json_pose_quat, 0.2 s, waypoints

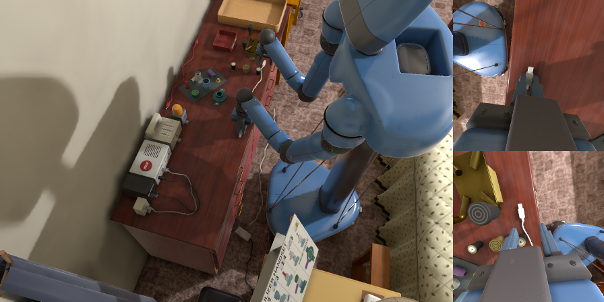R 328 -502 74, -3 -27 -96, -98 18 -2, 46. L 415 -88 22, 3 17 -98, 99 -17 0, 13. Base. Camera 336 838 1470, 8 -48 -87, -99 -12 -3
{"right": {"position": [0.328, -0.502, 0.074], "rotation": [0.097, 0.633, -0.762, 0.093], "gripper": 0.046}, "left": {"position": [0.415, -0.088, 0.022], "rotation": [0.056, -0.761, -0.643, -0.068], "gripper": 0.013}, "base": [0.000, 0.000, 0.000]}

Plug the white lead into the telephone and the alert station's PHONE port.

{"right": {"position": [0.328, -0.503, 0.074]}, "left": {"position": [0.416, -0.081, 0.022], "rotation": [0.057, -0.761, -0.643, -0.069], "gripper": 0.000}}
